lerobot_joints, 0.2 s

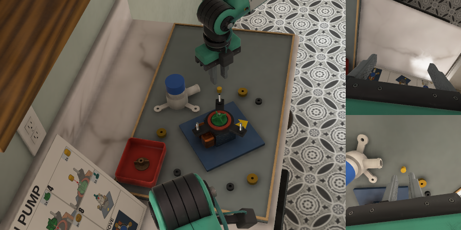R joints 93 64 -101 105 -90 82 92, 559 -373 73, 0 0 -100, -78 -63 0, 24. L joints 91 41 -77 103 -86 103 -117, 574 184 210, 0 0 -100, 0 100 0, 110. Torso joints 690. Base. Camera 495 464 980, 15 -60 -78, -99 -11 -10
{"right_j1.pos": 93.4, "right_j2.pos": 63.6, "right_j3.pos": -100.7, "right_j4.pos": 104.9, "right_j5.pos": -90.4, "right_j6.pos": 82.0, "right_j7.pos": 92.0, "right_grip.pos": 22, "left_j1.pos": 91.0, "left_j2.pos": 40.6, "left_j3.pos": -77.2, "left_j4.pos": 102.9, "left_j5.pos": -86.3, "left_j6.pos": 102.9, "left_j7.pos": -117.2, "left_grip.pos": 100, "t1.pos": 690.3, "forward.pos": 0.0, "left.pos": 0.0, "turn_left.pos": 0.0}

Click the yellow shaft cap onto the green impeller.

{"right_j1.pos": 91.7, "right_j2.pos": 63.2, "right_j3.pos": -101.1, "right_j4.pos": 104.3, "right_j5.pos": -91.5, "right_j6.pos": 80.3, "right_j7.pos": 91.9, "right_grip.pos": 22, "left_j1.pos": 91.0, "left_j2.pos": 40.6, "left_j3.pos": -77.2, "left_j4.pos": 102.8, "left_j5.pos": -86.3, "left_j6.pos": 102.9, "left_j7.pos": -117.2, "left_grip.pos": 100, "t1.pos": 690.3, "forward.pos": -0.1, "left.pos": 0.0, "turn_left.pos": 0.0}
